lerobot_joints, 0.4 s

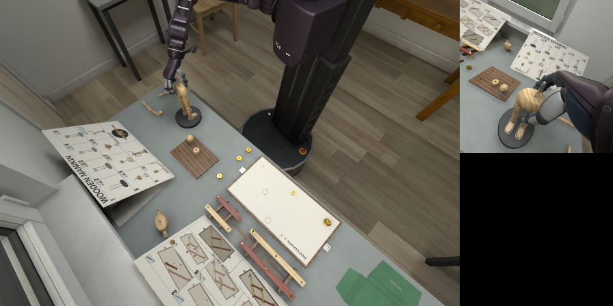R joints 94 56 -101 108 76 -41 51, 527 -129 915, -7 33 -94, 97 24 1, 49, tips 13 8 105, 20 69 105, 6 70 105, -9 34 52, -18 33 48. Torso joints 597. Base. Camera 693 535 1606, -23 -40 -89, -84 53 -2
{"j1.pos": 94.1, "j2.pos": 56.5, "j3.pos": -101.4, "j4.pos": 108.2, "j5.pos": 75.6, "j6.pos": -41.5, "j7.pos": 51.3, "grip.pos": 60, "thumb_x.pos": 13.0, "thumb_y.pos": 8.5, "thumb_z.pos": 104.7, "index_x.pos": 20.0, "index_y.pos": 69.3, "index_z.pos": 105.1, "middle_x.pos": 5.6, "middle_y.pos": 69.9, "middle_z.pos": 105.2, "ring_x.pos": -8.7, "ring_y.pos": 34.2, "ring_z.pos": 52.2, "little_x.pos": -18.2, "little_y.pos": 33.3, "little_z.pos": 47.7, "t1.pos": 596.8, "forward.pos": 0.0, "left.pos": 0.0, "turn_left.pos": 0.0}

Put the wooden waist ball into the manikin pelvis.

{"j1.pos": 99.6, "j2.pos": 54.1, "j3.pos": -101.6, "j4.pos": 107.1, "j5.pos": 79.8, "j6.pos": -45.5, "j7.pos": 49.7, "grip.pos": 61, "thumb_x.pos": 13.1, "thumb_y.pos": 8.0, "thumb_z.pos": 104.7, "index_x.pos": 20.0, "index_y.pos": 69.2, "index_z.pos": 105.2, "middle_x.pos": 5.6, "middle_y.pos": 70.1, "middle_z.pos": 105.2, "ring_x.pos": -8.7, "ring_y.pos": 34.2, "ring_z.pos": 54.2, "little_x.pos": -18.2, "little_y.pos": 32.3, "little_z.pos": 49.7, "t1.pos": 597.0, "forward.pos": 0.0, "left.pos": 0.0, "turn_left.pos": 0.0}
